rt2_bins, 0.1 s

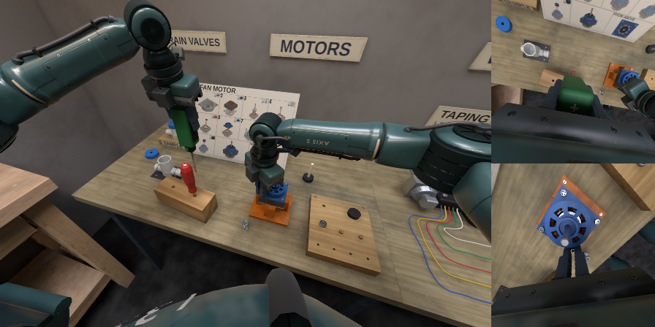R 463 28 99, 0 0 -100, -74 -67 0, 8. L 501 234 283, 20 -2 -98, -14 -99 -1, 42. Base. Head 10 41. Camera 113 14 514, 74 13 -66, 17 -99 0

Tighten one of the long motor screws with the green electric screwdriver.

0 128 128 128 128 128 128 255 128 128 128 128 128 128 181 128 128 128 128 128
